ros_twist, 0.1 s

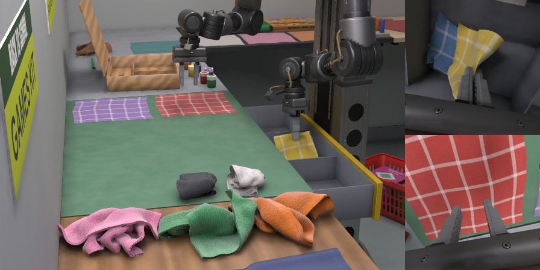R 340 -225 875, 4 -1 -100, 97 -23 4, 36. L 134 144 766, 5 21 -98, -22 -95 -22, 3. Base. Camera 1100 1709 1437, -36 -87 -34, -92 39 -1

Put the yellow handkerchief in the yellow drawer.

right_twist: {linear: {x: 0.000, y: 0.000, z: 0.000}, angular: {x: 0.00, y: 0.00, z: 0.00}}
right_gripper: {position: 0.036}
left_twist: {linear: {x: -0.013, y: -0.052, z: -0.011}, angular: {x: 0.00, y: 0.00, z: 0.00}}
left_gripper: {position: 0.005}
cmd_vel: {linear: {x: 0.000, y: 0.000}, angular: {z: 0.00}}
